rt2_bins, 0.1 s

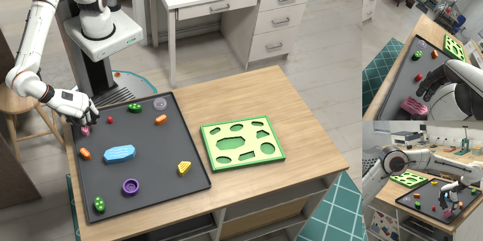R 552 -355 923, -1 0 -100, 51 86 0, 39, tips 21 36 177, 33 97 178, 9 96 177, -14 57 94, -30 56 85. Base. Camera 1474 -596 2040, -48 38 -79, 62 79 0

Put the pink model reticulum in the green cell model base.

0 128 128 122 127 128 128 190 128 129 127 128 130 127 129 130 127 128 128 128 128 128 128 128 128 128
